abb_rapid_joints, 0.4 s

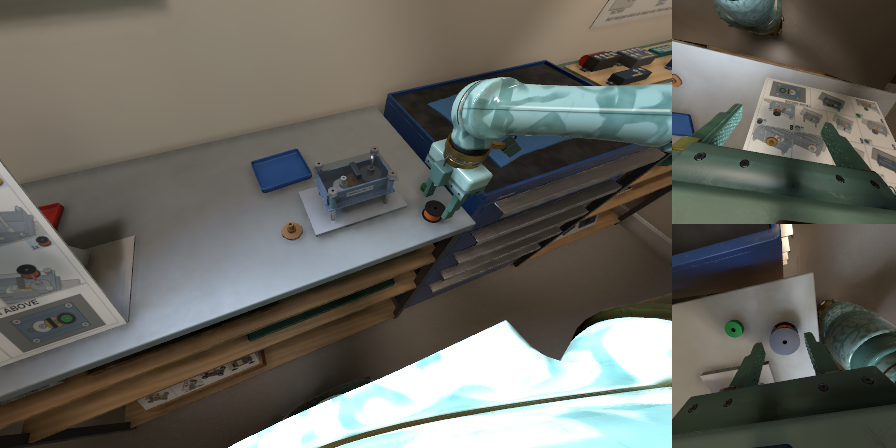R joints 104 76 -104 121 113 -95 -17, 412 -353 864, 0 0 -100, -100 -3 0, 56. L joints 147 68 -108 115 164 -133 95, 402 337 1105, 0 -1 -100, 1 100 -1, 110. Torso joints 254. Base. Head -21 55. Camera 169 -26 1277, 53 -20 -82, -36 -93 0
T_ROB_R: MoveAbsJ [103.6,75.6,-104.5,121.4,112.8,-95.0,-16.6], vmax, fine, tool0;
T_ROB_R: g_MoveTo 55.8;
T_ROB_L: MoveAbsJ [146.7,68.5,-108.1,114.9,164.2,-132.6,95.5], vmax, fine, tool0;
T_ROB_L: g_MoveTo 110.0;
Set_torso [254.3];
Set_base [0.0,0.0,0.0];
Set_head [-21.0,55.2];

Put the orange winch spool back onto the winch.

T_ROB_R: MoveAbsJ [101.3,74.8,-105.2,120.7,109.5,-92.0,-17.2], vmax, fine, tool0;
T_ROB_L: MoveAbsJ [146.8,68.5,-108.1,114.8,164.2,-132.7,95.5], vmax, fine, tool0;
Set_base [0.1,0.1,0.0];
